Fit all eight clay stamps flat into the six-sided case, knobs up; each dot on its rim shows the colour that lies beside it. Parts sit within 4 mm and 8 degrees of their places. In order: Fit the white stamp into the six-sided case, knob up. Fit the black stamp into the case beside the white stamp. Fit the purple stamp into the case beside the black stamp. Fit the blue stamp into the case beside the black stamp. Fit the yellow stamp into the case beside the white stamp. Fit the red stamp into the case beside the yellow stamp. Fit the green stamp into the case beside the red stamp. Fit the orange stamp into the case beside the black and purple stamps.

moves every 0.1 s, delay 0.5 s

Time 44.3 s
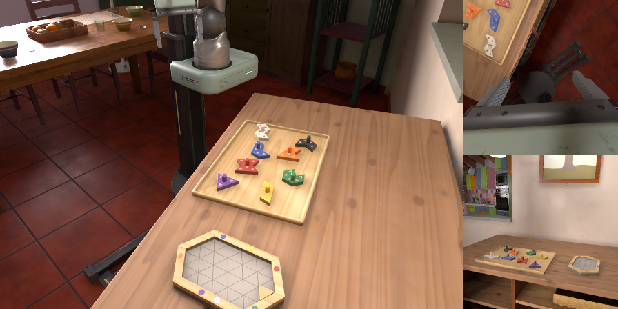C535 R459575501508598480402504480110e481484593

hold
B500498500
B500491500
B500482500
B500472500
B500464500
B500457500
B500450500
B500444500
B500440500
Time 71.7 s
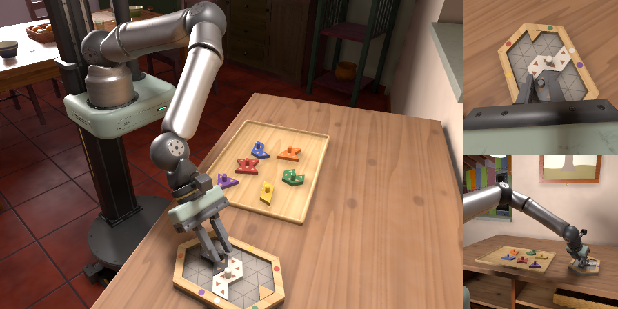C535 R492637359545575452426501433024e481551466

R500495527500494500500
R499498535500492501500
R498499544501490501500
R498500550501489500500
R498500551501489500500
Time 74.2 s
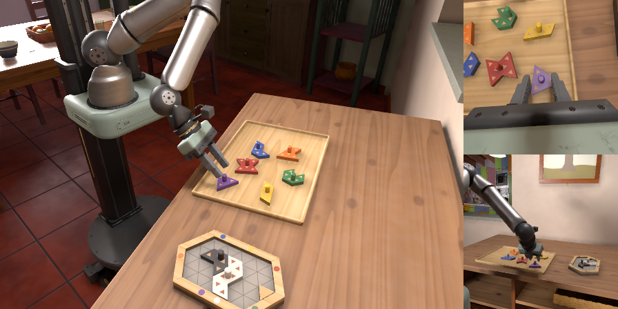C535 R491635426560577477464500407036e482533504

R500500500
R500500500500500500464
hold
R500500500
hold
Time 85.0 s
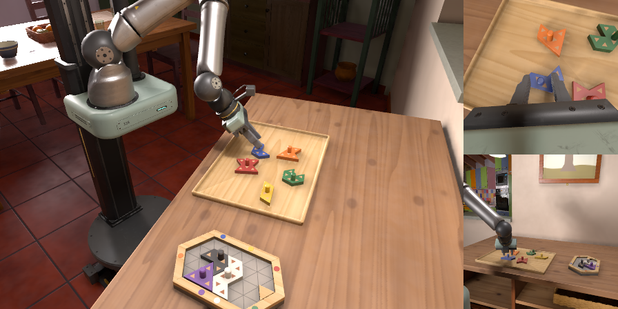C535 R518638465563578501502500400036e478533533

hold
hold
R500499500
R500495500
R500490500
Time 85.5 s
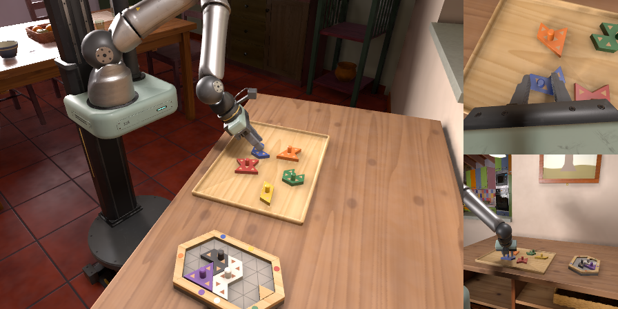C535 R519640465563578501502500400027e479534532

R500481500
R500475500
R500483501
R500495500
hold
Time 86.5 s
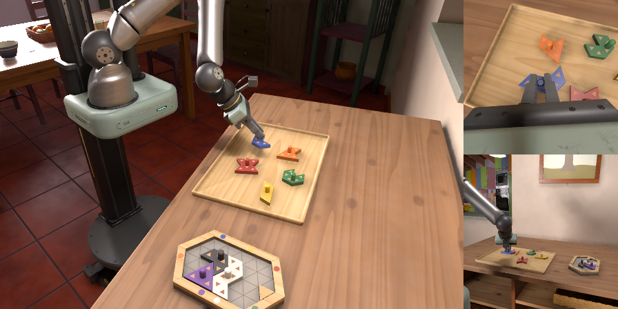C535 R519631465563578501502501400012e474527533

R493491473499511498500
R492494469499515497500
R492497469499517496500
R492499468499518496500
R491499468499518497500
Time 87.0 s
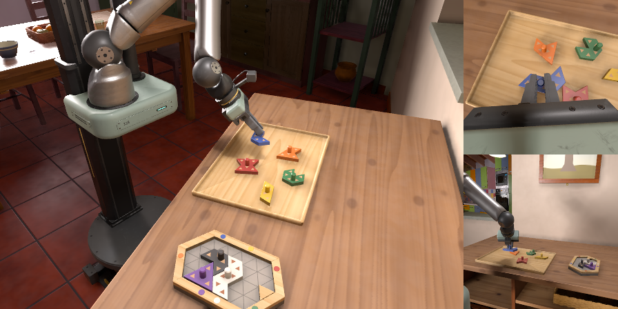C535 R518626461564577500499501400012e472523531

R491499469499518497500
R491499469499518497500
R491499469499518498500
R491499468499518499500
R491499468499518499500
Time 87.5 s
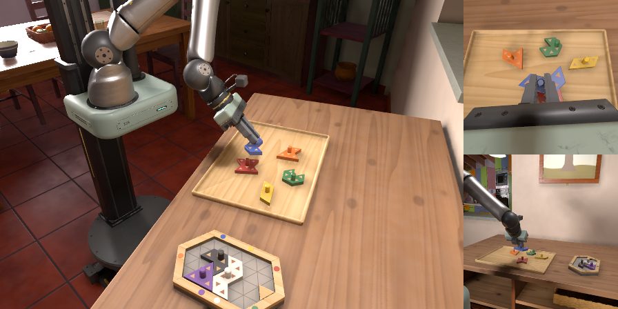C535 R513623444565573479469500405012e473524527

R491499469499519499500
R492499469499519499500
R492500469499518500500
R491501469500518501500
R490500469501518501500e499493479
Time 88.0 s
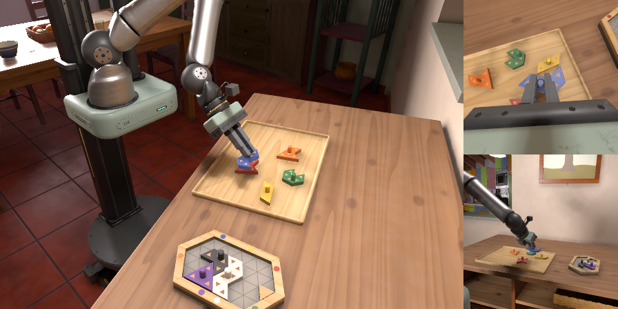C535 R508623426557570457439501421012e476527524

R491500469501518501500e497490474
R491501469501518501500e495488469
R491501469502518501500e492486464
R490501469503518500500e486483456
R491501469502518500500e482481449
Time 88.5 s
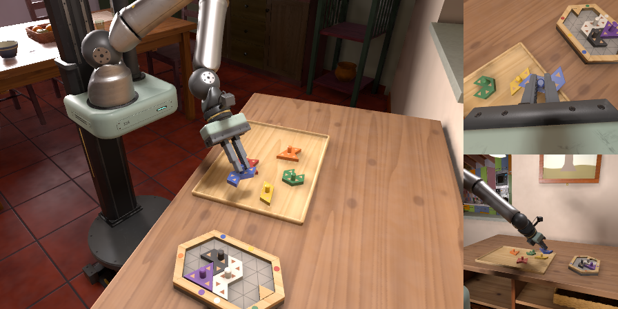C535 R503623409538570440415500447012e479528519

R491500469503518501500e478483446
R491499469503518500500e480490450
R490501470503517500500e490502463
R491503471503516500500e501513474
R492507472503513500500e506517479
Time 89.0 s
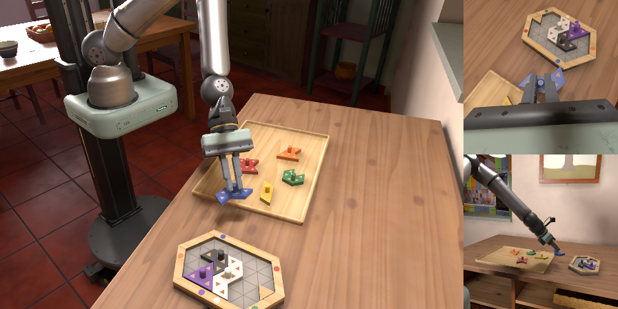C535 R498624392515573433402501479012e475521500

R493509474502509500500e506518481
R494514480501505500500e506517485
R496517487e507516489
R498517494e507513494
R499516498e507511497
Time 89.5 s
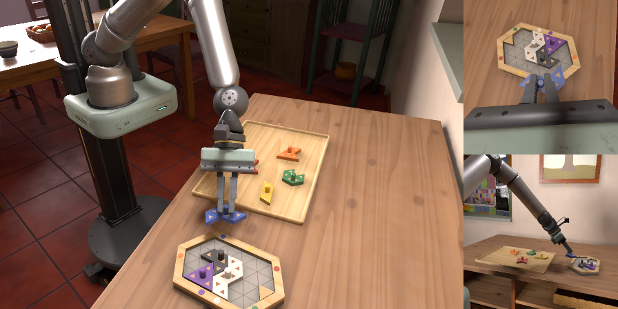C535 R493624375493577436401501511012e468520477

R500510500e504507499
Re501502500
hold
hold
R500501500
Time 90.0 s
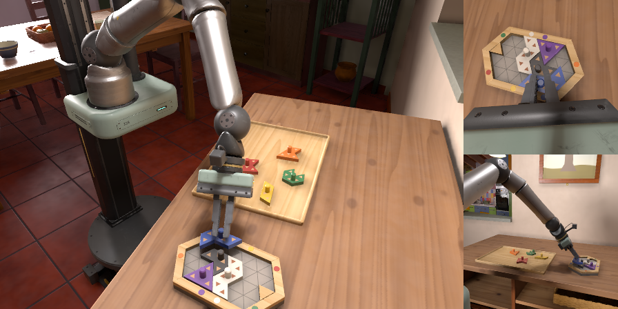C535 R490633367489578438402500518012e471529469

R499503500
R499505500
R500505500
R500505500
R500505500
R500505500
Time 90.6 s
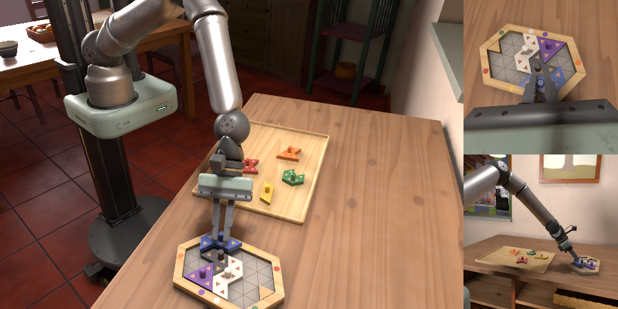C535 R490634367489577438402500518012e472530468

R500503500
hold
hold
R500500500500500500512
hold
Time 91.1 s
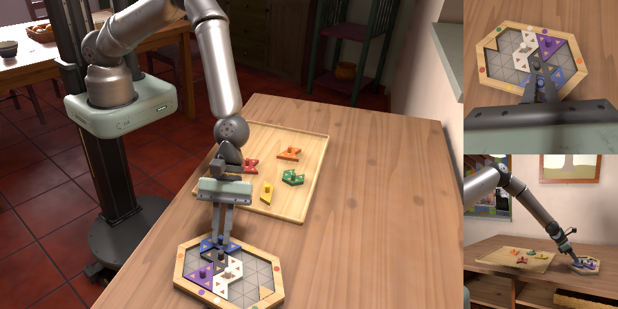C535 R490637367489577438402500518012e473532468

hold
hold
R500499500
R500492500
R500484501
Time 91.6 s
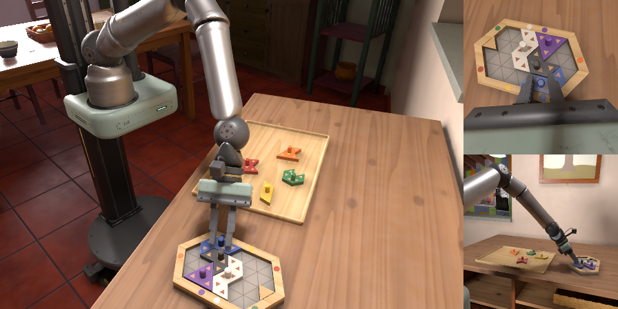C535 R490638367489577438402500518024e473533468

R501481504
R504483507
R507486511500499500500
R510489516500498500512
R513493522500497500500
R516496527499496500500
R520499535499495500500
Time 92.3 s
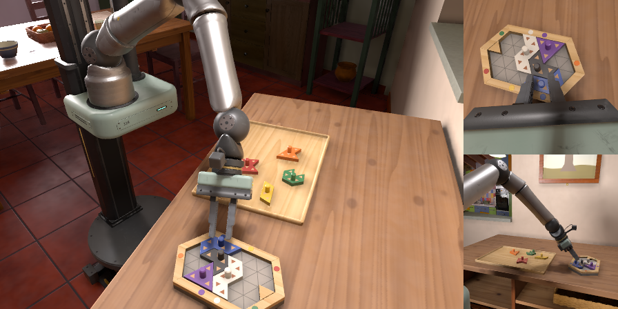C535 R490632368489577438402500518024e471529469

R525500542499494501500
R526500544499494501500
R526500544499494500500
R524502541499494500500
R522504537499494500500
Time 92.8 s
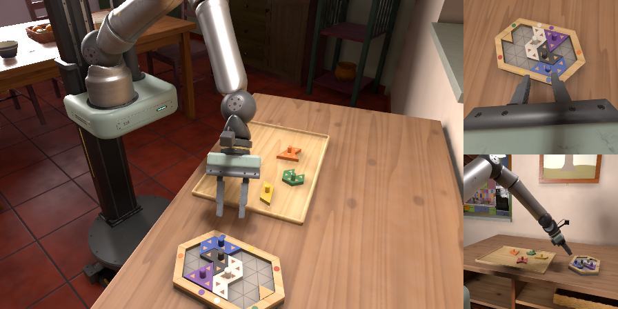C535 R496627378492577437401501513036e472524478

R519507533500495500500
R517508529500496500500
R513510523e504506513
R510510517500499500500e504506508
R505506508e502504504
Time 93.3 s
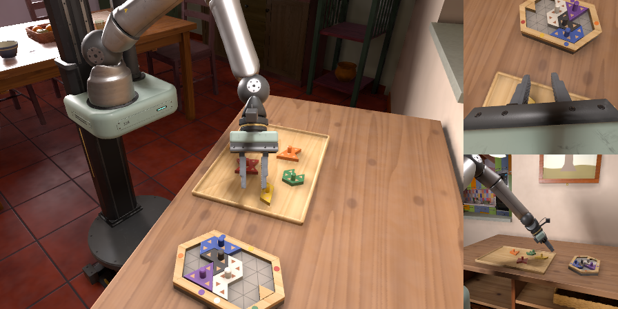C535 R510627401499576435400500501036e476523498

R502502503e501501501
hold
hold
R500505497
R500510494
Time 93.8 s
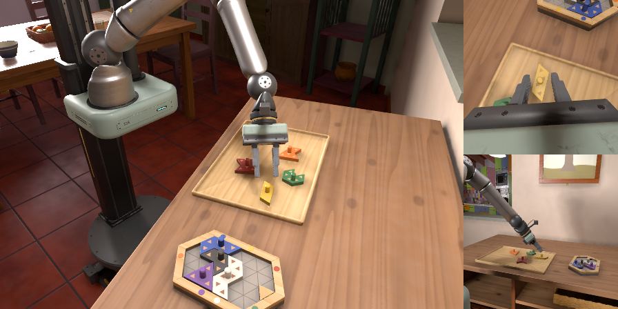C535 R519632416503575435400500495036e478526508

R500513493
R500513493
R500511494
R500509496
R500505498
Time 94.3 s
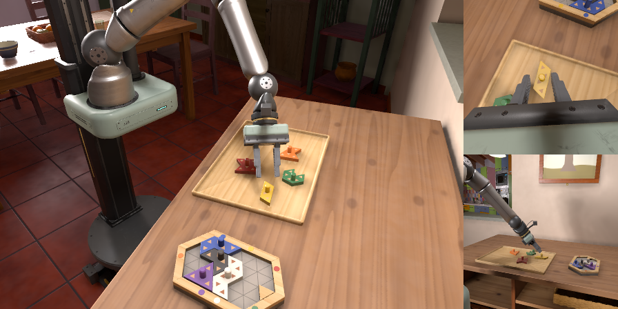C535 R519633416504576435400500495036e479527508

hold
hold
R500499500500500500464
hold
R500500500
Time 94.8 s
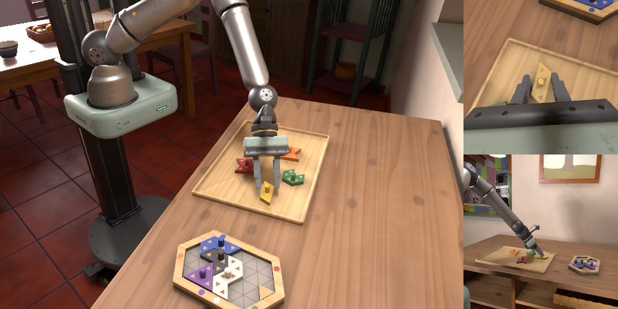C535 R519639413504576435400500495036e482532505

hold
R500500500
R500496500
R500490500
R500481500
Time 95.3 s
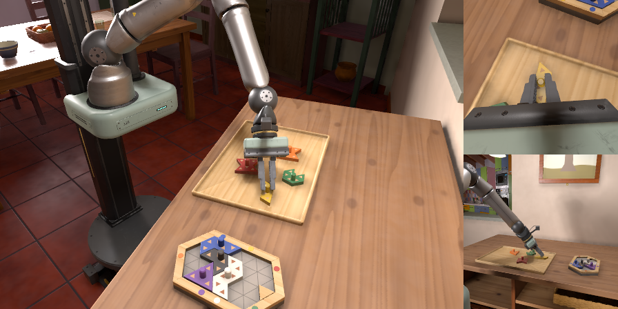C535 R519640412504576435400500495012e482532505

R500475500
R500482500
hold
hold
hold
R500493498
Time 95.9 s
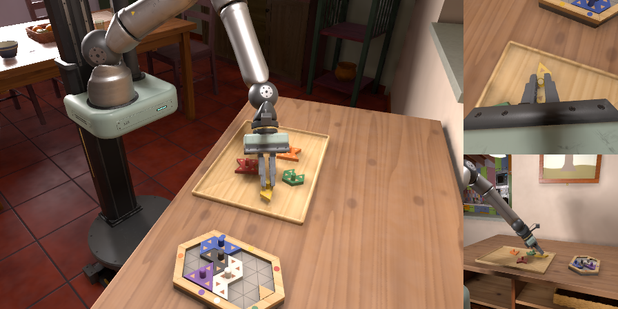C535 R519635413504576435400500495012e480529505

R499487495499499500500
R497486491499497500500
R497488487498494500500
R497491483497490500500
R496493481496486499500
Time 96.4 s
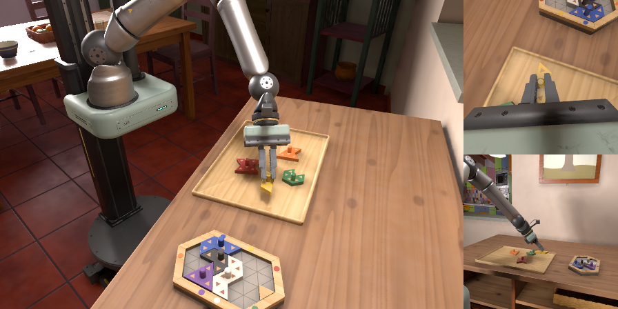C535 R519631413504576435400500495012e478525505

R495495479496483499500
R495497478496482499500
R495498478496483498500e511516502
R495498478497483498500e515522502
R496499479498482499500e513521494
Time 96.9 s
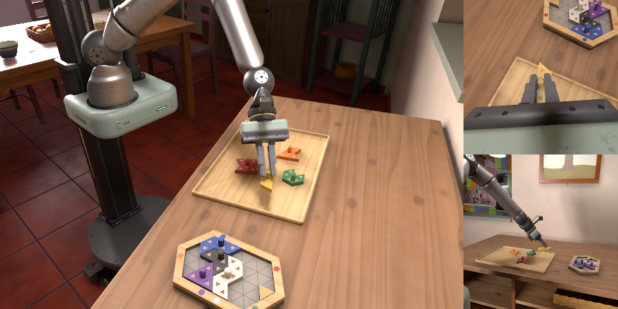C535 R518624407510574433401500486012e475521503

R495499478498482499500e509516483
R495499478499482499500
R495500477500482499500
R495500477500482500500e501513467
R495500478501482501500e503518468
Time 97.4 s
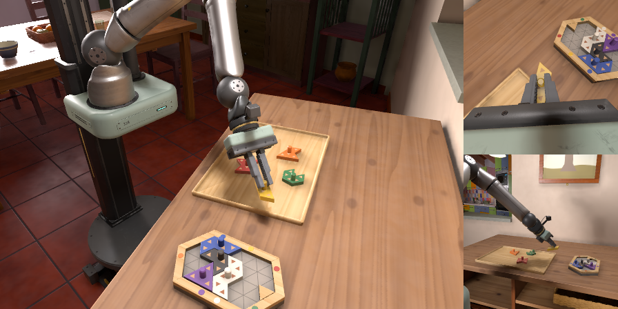C535 R515623395533568435411500455012e479527502

R496501479502482502500e499515465
R495501478502482502500
R494501478502482503500
R495502479501482503500
R495503479501483503500
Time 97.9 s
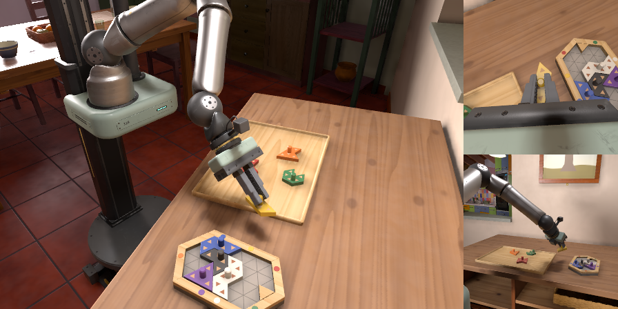C535 R512623382554567449432500427012e481534488

R495505480502485504500
R495507482501488503500e495523474
R496509484500492502500e504536483
R498513489500496501500e508539491
R499516493e507535495
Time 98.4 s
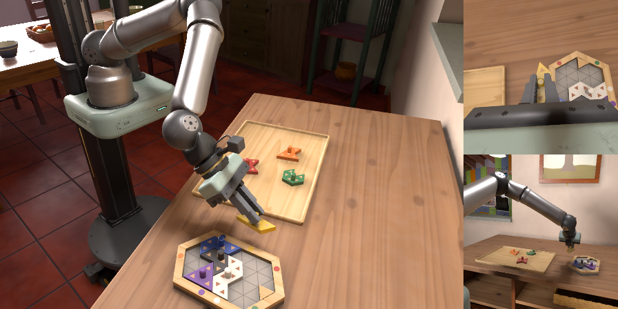C535 R510623371564572472460500408012e478541468

R499516495e504525496
R500515498500500500500e503518499
R500508500
R500503501
hold
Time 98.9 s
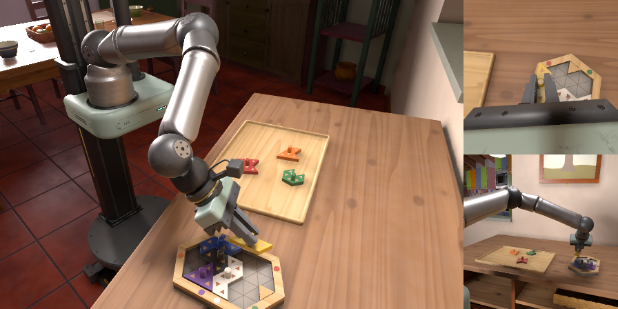C535 R507628362564576487479501402012e477557455

R500500500
hold
R500501500
R500503500
R500505500
